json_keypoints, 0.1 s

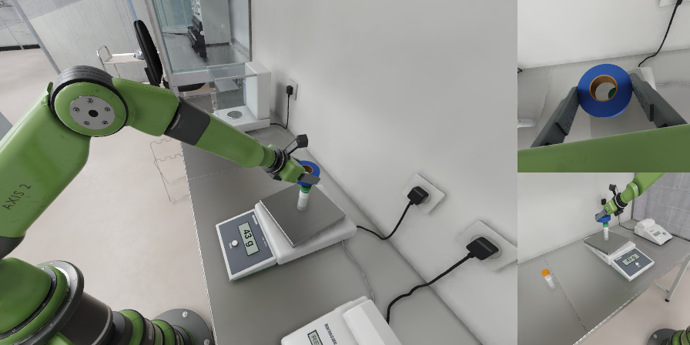R 548 -385 246, 65 -45 -61, -57 -82 0, 82. Camera 76 -446 669, 66 30 -69, 41 -91 0
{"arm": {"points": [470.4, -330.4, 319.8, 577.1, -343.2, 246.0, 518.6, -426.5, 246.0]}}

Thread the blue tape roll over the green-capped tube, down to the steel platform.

{"arm": {"points": [461.6, -341.7, 322.8, 565.6, -360.5, 249.0, 509.7, -435.8, 249.0]}}
